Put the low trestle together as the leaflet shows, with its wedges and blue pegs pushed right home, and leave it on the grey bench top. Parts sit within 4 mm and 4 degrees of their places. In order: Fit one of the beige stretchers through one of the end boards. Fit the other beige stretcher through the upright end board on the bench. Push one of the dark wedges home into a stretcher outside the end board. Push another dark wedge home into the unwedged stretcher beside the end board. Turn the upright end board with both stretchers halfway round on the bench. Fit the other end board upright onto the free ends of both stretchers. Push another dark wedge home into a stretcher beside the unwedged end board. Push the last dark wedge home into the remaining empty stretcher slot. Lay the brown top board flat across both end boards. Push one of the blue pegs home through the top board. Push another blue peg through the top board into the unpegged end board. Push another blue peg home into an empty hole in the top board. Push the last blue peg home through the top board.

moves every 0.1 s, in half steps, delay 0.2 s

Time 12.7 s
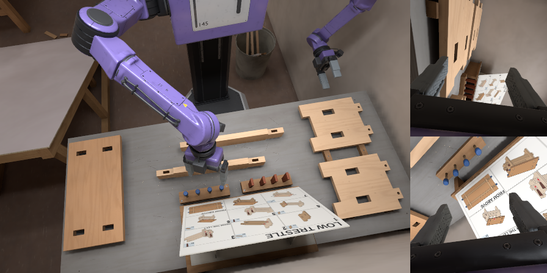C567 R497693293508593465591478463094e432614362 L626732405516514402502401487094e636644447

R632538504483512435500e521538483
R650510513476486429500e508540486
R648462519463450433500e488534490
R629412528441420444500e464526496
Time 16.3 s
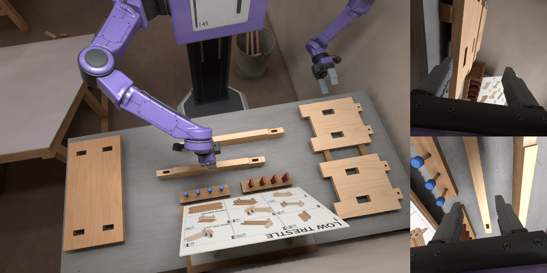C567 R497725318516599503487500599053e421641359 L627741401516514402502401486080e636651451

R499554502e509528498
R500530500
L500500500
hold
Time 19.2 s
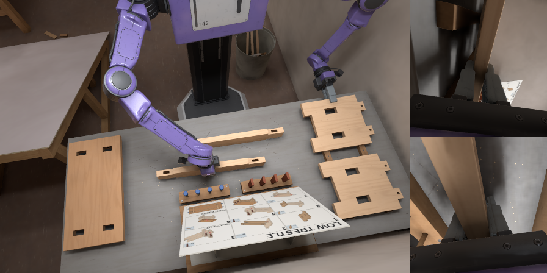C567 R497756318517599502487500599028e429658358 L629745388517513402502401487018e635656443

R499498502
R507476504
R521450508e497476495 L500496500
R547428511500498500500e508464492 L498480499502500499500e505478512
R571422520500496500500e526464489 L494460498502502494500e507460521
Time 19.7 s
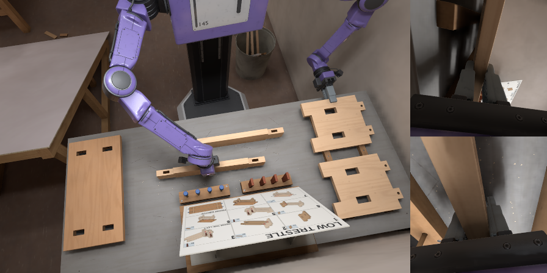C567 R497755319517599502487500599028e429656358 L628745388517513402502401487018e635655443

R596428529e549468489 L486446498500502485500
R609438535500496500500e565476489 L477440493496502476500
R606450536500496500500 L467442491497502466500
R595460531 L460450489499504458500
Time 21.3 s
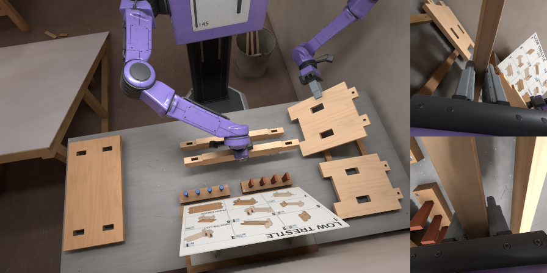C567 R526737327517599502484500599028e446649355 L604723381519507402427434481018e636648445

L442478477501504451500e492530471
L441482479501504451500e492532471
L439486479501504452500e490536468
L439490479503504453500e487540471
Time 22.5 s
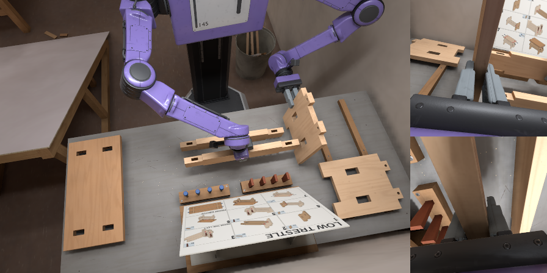C567 R526737327517599502484500599028e446649355 L579722372517501401401499483018e631665434

Le498508506
L500504500
hold
hold
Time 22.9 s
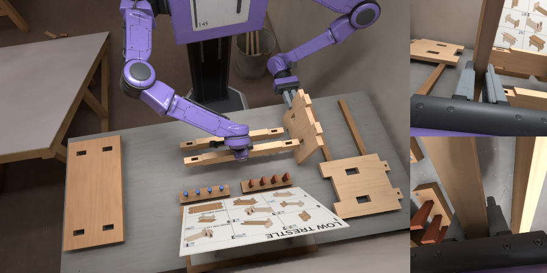C567 R526737327517599502484500599028e446649355 L579724372517499401401500483018e630667435

R502496499
R505496497502500501500
R509496496
R511496497
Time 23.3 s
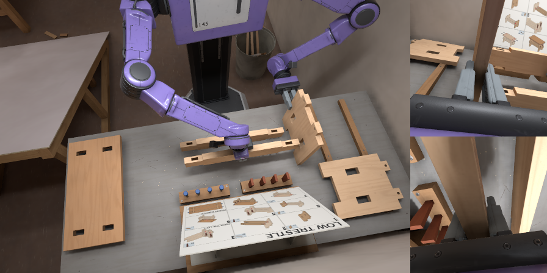C567 R526737327517599503484500599028e446649355 L579724372517499401401500483018e630667435

R513496497
R515496498
R518496501
R520498504
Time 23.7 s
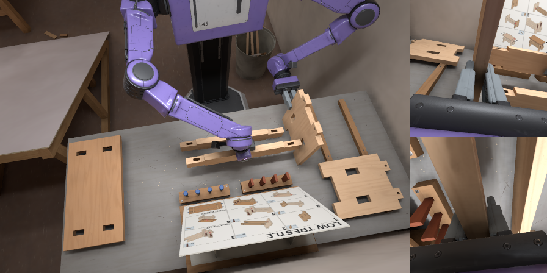C567 R528736327517599503484499599028e448649356 L579724372517499401401500483018e630667435

R520498504500498500500
R518498503
R516498502
R512498501
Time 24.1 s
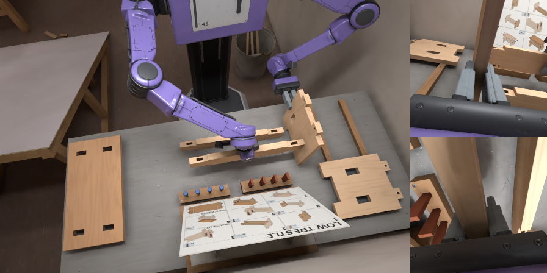C567 R532736327517599504483499599028e451650356 L579724372517499401401500483018e630667435

hold
hold
hold
R515498504
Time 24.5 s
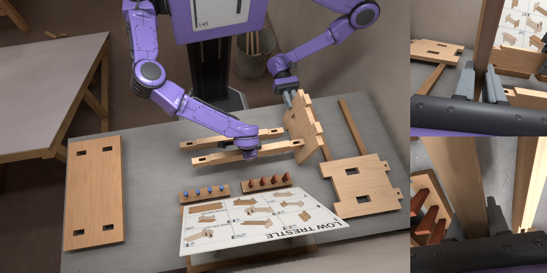C567 R533736327517599504483499599028e453650356 L579724372517499401401500483018e630667435

R531498507e527510506
R547498509e541512509
R551498510e549516510
R551498510500500500500
R545498509
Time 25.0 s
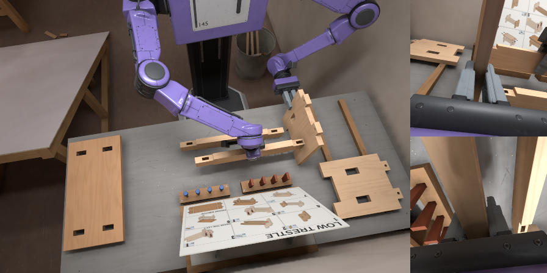C567 R537736328517599504483499599028e456651357 L579724372517499401401500483018e630667435

R538498506
R529498506
R520498504
R512500503500500500524
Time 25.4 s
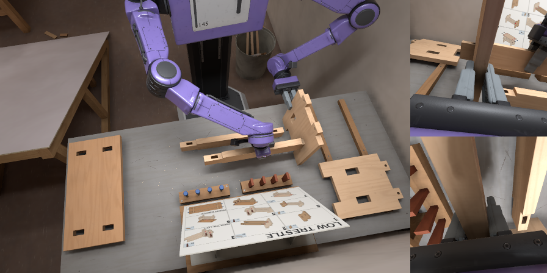C567 R545736329516599504483499599028e464653359 L579724372517499401401500483018e630667435

hold
R504500501
hold
hold
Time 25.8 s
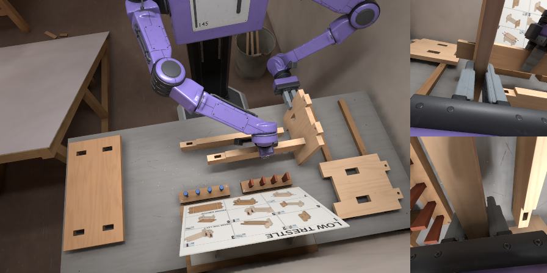C567 R547737330517599504483499599028e466653360 L579724372518499402402500482018e630667435

hold
hold
hold
R498494499
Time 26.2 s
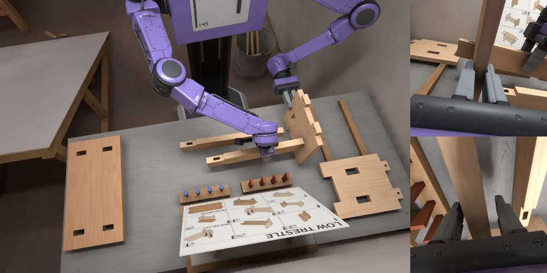C567 R548736330517599504483499599052e467653360 L579724372517500401401501483018e630667435

R499464502
R499430504
R493408517e469446485
R485410531
R474438555
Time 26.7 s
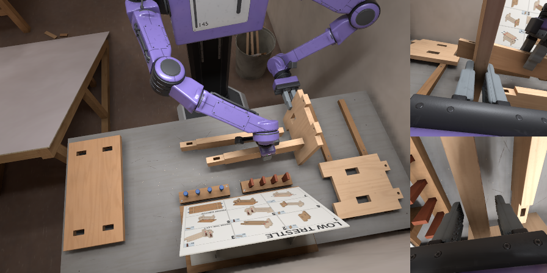C567 R548730330517599504483499599052e465648359 L579724372517500401401501483018e630667435

R463470571499502502500
R456516581
R452550580e457500492
R456574567500502500500
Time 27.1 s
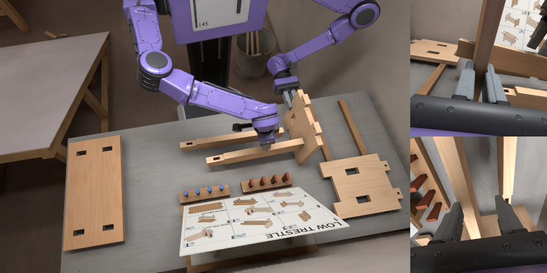C567 R544720339517599503484500599052e456639357 L579724372517500401401501483018e630667435

R463582552
R471570536501502498500
R479552523
R488530513
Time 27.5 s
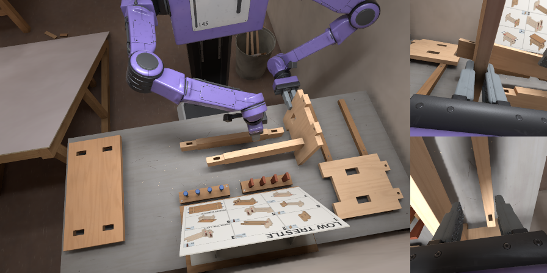C567 R537731350516599502485500599052e452643356 L579724372517500401401501483018e630667435

R495514505
hold
hold
hold
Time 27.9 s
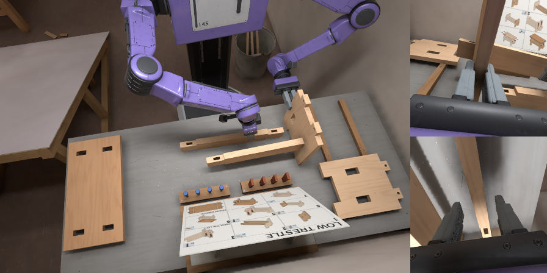C567 R535737352517599502485500599052e451644356 L579724372517500401401501483018e630667435

R500518500
R500540500e508526502
R500558500500502500500e512540503
R500562500e509542505
R498562499e511542505
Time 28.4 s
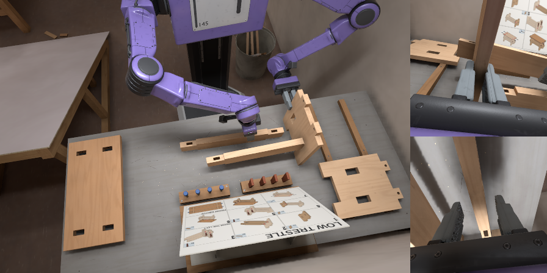C567 R535740352517599503485500599052e452647356 L579724372517500401401501483018e630667435

R500558500
R498552499
R500544500
R500534500
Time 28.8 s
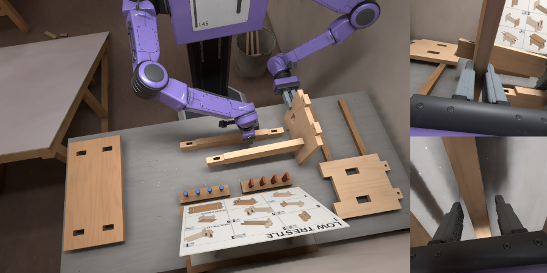C567 R535751352517599503486500599052e454654357 L579724372517500401401501483018e630667435

R500524500
hold
hold
hold
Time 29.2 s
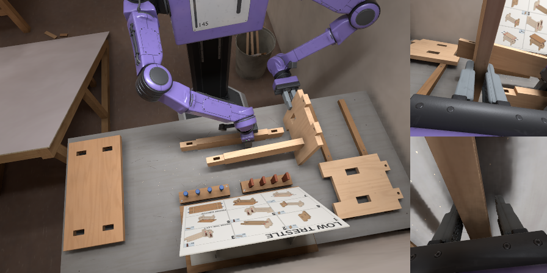C567 R535756352517599502486500599052e456657358 L579724372517500401401501483018e630667435

R498500499500500500460
R500500500500500500460
R500500500500500500460
R500500500500500500472
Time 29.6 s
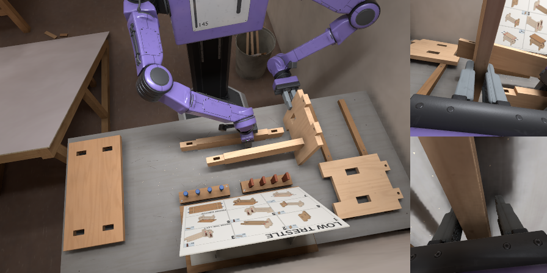C567 R535757352517599502486500599035e456657358 L579724372517500401401501483018e630667435

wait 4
R498496499 L496500501
R492476500 L483500501e495512503
R479454502e472470490 L466500503e491526504
R457440505e447456487 L450500507e484538504
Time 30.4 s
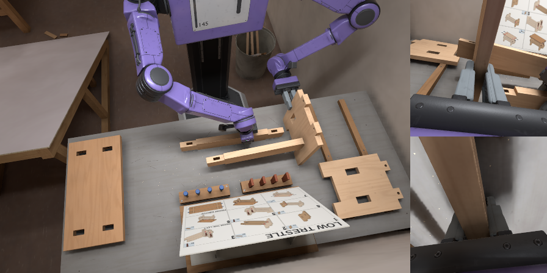C567 R535756352517598502486500599028e455656357 L579724372517500401402502483018e630667435

R431440510501498502500e429454488 L440500508e483542501
R405450513502496501500e407454492 L435500509e481544503
R385462515e392458499 L434500506e477548502
R372470518502496501500e381462508 L434500506e474548503
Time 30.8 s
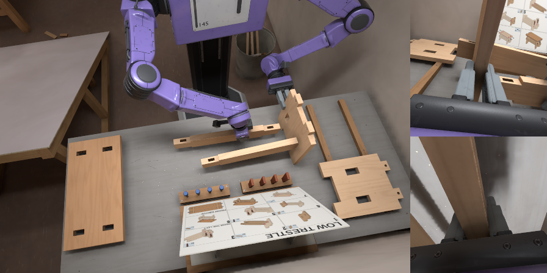C567 R526747353518598502485500599028e444649355 L570724373518500402402502482018e627674435

R367474523e377466517 L434500506e474548505
R366474525502498501500e375468529 L435500509e471546506
R368476525e375472539 L437498509e469546508
R374476527e378476549 L436498507e466548509
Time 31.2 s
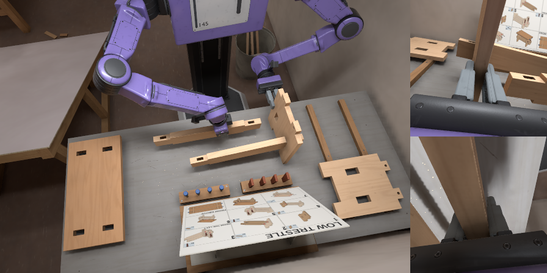C567 R504742356519598503484500599028e423643358 L560724373518500402402502482018e622683436

R382476527e387482555 L436498507e464548509
R404480525499500502500 L436498507e463544504
R429484522 L438498507e461542506
R460490516 L438500507e460542508
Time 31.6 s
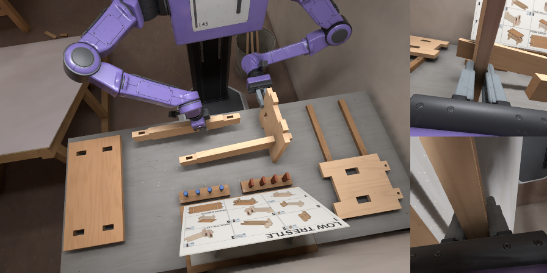C567 R485738360519598503483500599028e404640367 L549724375518500402402502482018e616691437

R483492510 L438500505e457540505
L438500507
L438498505e456536502
L438498507e454536508
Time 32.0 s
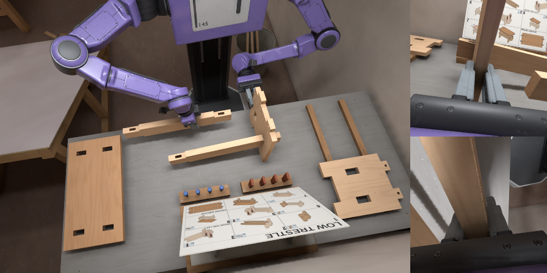C567 R480737362519598503484500599028e399639370 L539724376518500402402502482018e609698438

L436498507e452534507
L438498507
L440500508
L448500506
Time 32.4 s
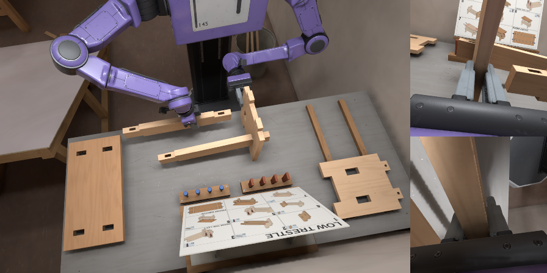C567 R480737363519598503483500599028e399639370 L529724377518500402402502482018e600705439

L457500505
L472500503
L482500503
hold
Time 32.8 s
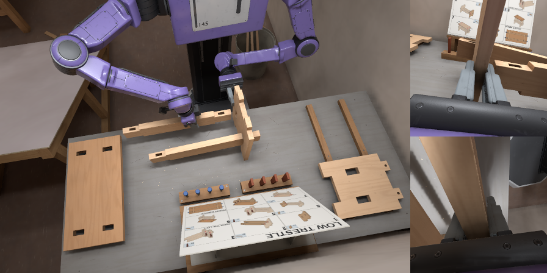C567 R480737363519598503483500599028e399639370 L521724378518500402402502482018e594708438

hold
L498500501
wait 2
R502500499499498502500
R507502498
R511502497498498499500
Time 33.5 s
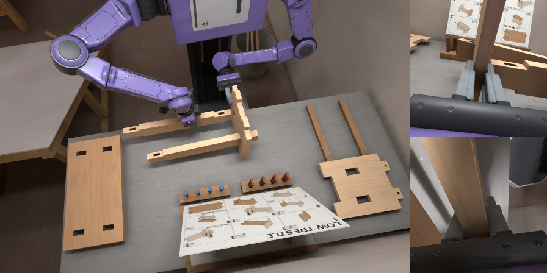C567 R480737363519598503483500599028e399639370 L520724378518500402402502482018e593708438

R515502498498498499500
R517500499
R520500502
R522498504
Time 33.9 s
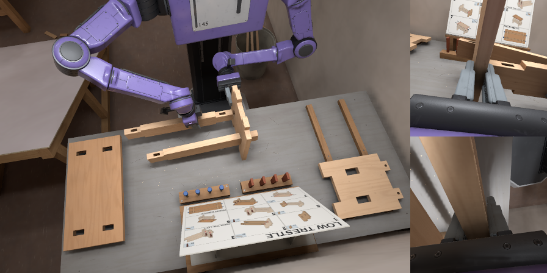C567 R482738362519598503482500598028e401639369 L520724378518500402402502482018e593708438

R521498506
R517496505
R514498502
hold
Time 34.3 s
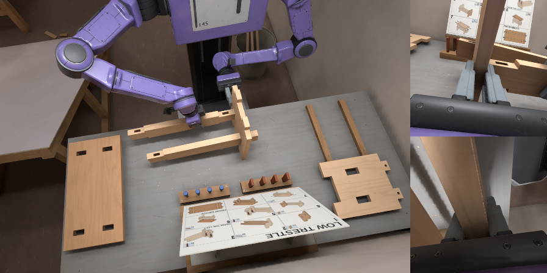C567 R485738363519598503482500598029e404639367 L520724378518500402402502482018e593708438

hold
hold
hold
R513498504
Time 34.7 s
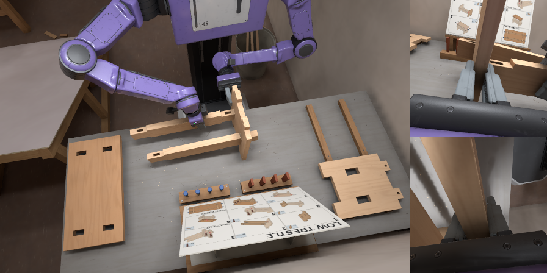C567 R487738363519598503482500598028e405639366 L520724378518500402402502482018e593708438

R529498506
R545496511
R551496510e544508477
R549496510e543508479
R545498511e538506482
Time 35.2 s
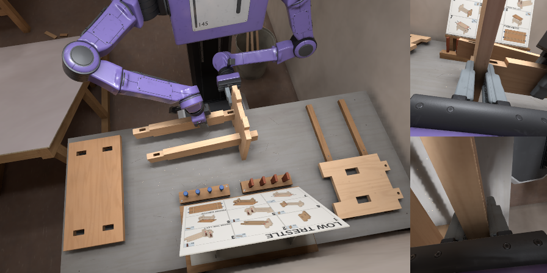C567 R492738364519598503482500598028e411639363 L520724378518500402402502482018e593708438

R535498508e535502485
R527498506e526496489
R518498503e517496492
Re512494495
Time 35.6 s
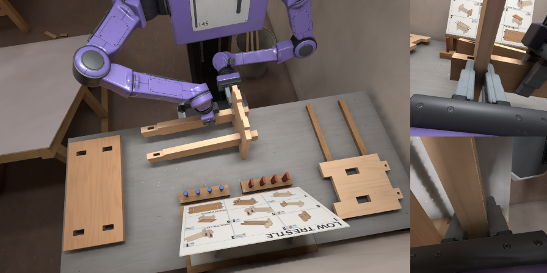C567 R498738365519598503482500598028e416640361 L520724378518500402402502482018e593708438

R504498501
hold
hold
R502498501 L498500501499502504526
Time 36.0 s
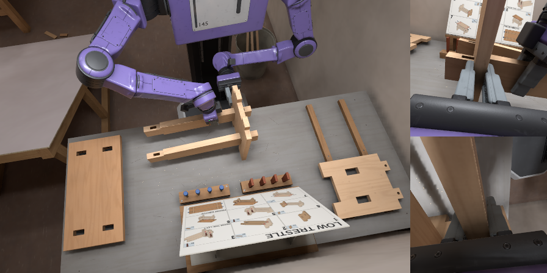C567 R500737365519598503482500598028e418640360 L520724378518500402402502482018e593708438

R500496500
hold
L501500504
L499500525500502500500
